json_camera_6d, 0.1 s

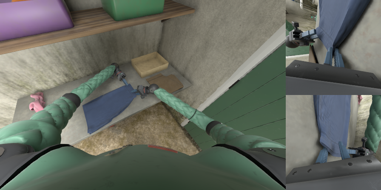R -85 -21 889, -83 13 54, -50 -58 -64, 34. L -161 -105 962, 57 82 8, -35 16 92, 8. Base. Head 0 55. Camera 1572, 0 -57 -82
{"right": {"position": [-0.085, -0.021, 0.889], "rotation": [-0.227, 0.801, -0.554, -0.503, -0.583, -0.638], "gripper": 0.034}, "left": {"position": [-0.161, -0.105, 0.962], "rotation": [-0.741, 0.553, -0.381, -0.353, 0.162, 0.921], "gripper": 0.008}, "base": [0.000, 0.000, 0.000], "head": [0.000, 0.960]}

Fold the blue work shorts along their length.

{"right": {"position": [-0.085, -0.020, 0.889], "rotation": [-0.227, 0.801, -0.554, -0.502, -0.584, -0.638], "gripper": 0.029}, "left": {"position": [-0.162, -0.105, 0.964], "rotation": [-0.740, 0.555, -0.381, -0.358, 0.156, 0.921], "gripper": 0.004}, "base": [0.000, 0.000, 0.000], "head": [0.003, 0.959]}
